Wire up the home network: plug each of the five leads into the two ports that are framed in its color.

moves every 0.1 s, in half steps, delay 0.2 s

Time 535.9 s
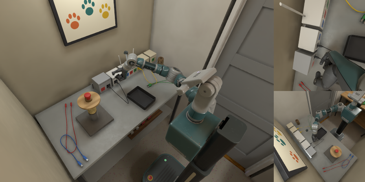C548 R461703474410540482532588535014t517527607i517567608m507543574r490540566l479539560e573685457

R498398479497492506500
R498398479497492506500
R498398479497492506500
R498398479497492506500
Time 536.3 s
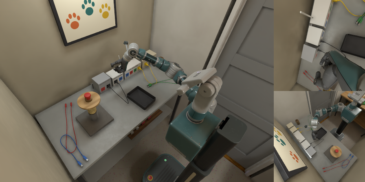C548 R461681470410536476526590534014t517527607i517567608m507543574r490540566l479539560e570676457

R495398479497492506500
R496400480497492506500
R496404480496492504500
R496414480496492504500
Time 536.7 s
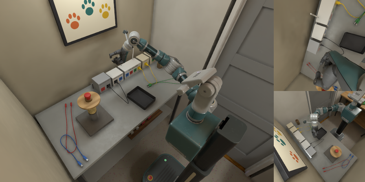C548 R460659466410531470521592533014t517527607i517567608m507543574r490540566l479539560e565664455

R496446486
R500480492
hold
R501500499
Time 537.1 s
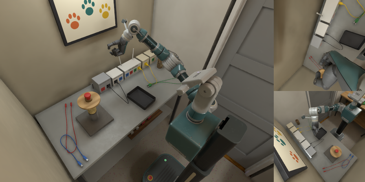C548 R459642463411528465517593532014t517527607i517567608m507543574r490540566l479539560e561653450

hold
hold
hold
hold
hold
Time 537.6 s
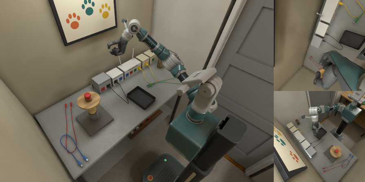C548 R459641463410528465516593532014t517527607i517567608m507543574r490540566l479539560e561653450

R500500494 B502503500
B507512500
B515526500
B523539500
B527546500
B527547500
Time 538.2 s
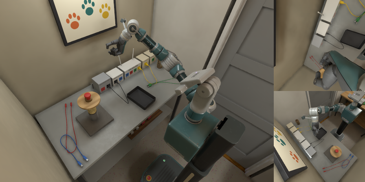C548 R455641462410527465516593532014t517527607i517567608m507543574r490540566l479539560e555653449

B523541499
B517530499
B509515499
hold
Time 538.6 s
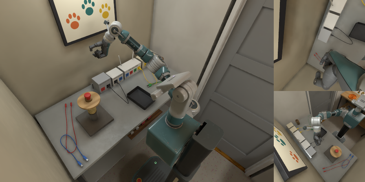C548 R431642456410528465517593532014t517527607i517567608m507543574r490540566l479539560e534653444

hold
hold
hold
hold
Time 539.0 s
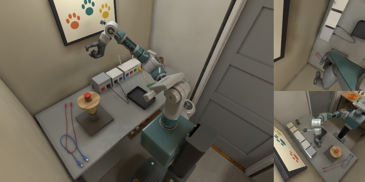C548 R429641456410528466516593532014t517527607i517567608m507543574r490540566l479539560e530653443

hold
hold
hold
hold
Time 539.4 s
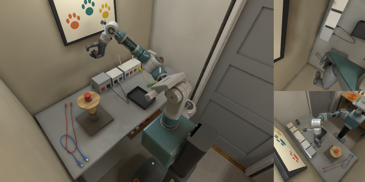C548 R428642456410528465517593532014t517527607i517567608m507543574r490540566l479539560e530653443

hold
Rt500499501i499501503
Rt501493510i498510512
Rt500479517i497524517
Rt499468515i499532512
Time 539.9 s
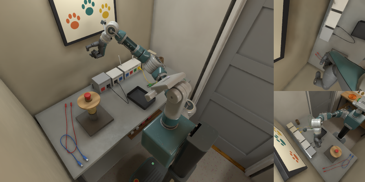C548 R428642456410528465516593532014t517527607i517568608m507543574r490540566l479539560e530653443

Rt500469507i500526504
Rt498481500i501514499
Rt498492498
hold
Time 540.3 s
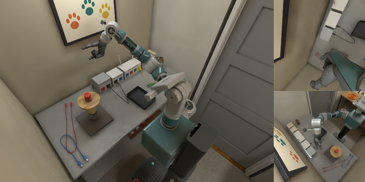C548 R428642456410528465516593532062t517496625i515601625m507543574r490540566l479539560e530653443

hold
R498498490503498500500
R487490464511490502500
R472482418526474504500
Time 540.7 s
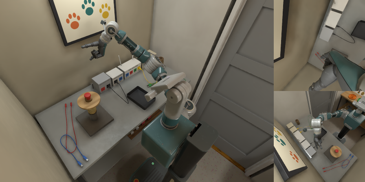C548 R428642456410528465516593532071t515488623i515605624m507543574r490540566l479539560e530653443

R459476363540456506500e472480477
R455478314554440509500e466470469
R463488275564428512500e463466464
R480508250571418511500e457466455
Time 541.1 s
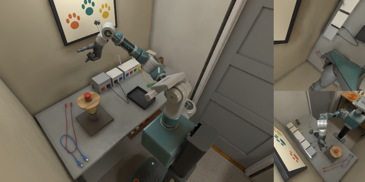C548 R423639440417532455506587550072t515488623i515605624m507543574r490540566l479539560e526651440

R503534244573412509500e458464451
R526558251571412508500e462464450
R547576278565416505500e464472451
R557582317558424504500e469474453
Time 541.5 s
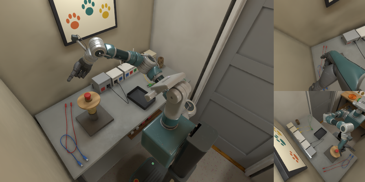C548 R419639395442552437469557576072t515488623i515605624m507543574r490540566l479539560e518643431

R558578361547436502500e477480463
R549562407533454500500e484486472
R531538450518474498500
R513516482507488498500
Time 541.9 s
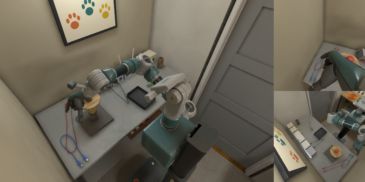C548 R431658348479582446421519559072t515488623i515605624m507543574r490540566l479539560e511637421

hold
hold
R501498499
hold
